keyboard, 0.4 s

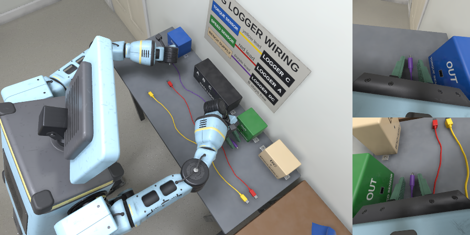R 264 1014 329, 51 69 -51, -71 0 -71, 33. L -84 1014 860, -26 67 70, 93 -1 36, 33. Base. Camera 1836, 0 91 41, 100 0 0

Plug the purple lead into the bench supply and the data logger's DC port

R> f5 L> f5
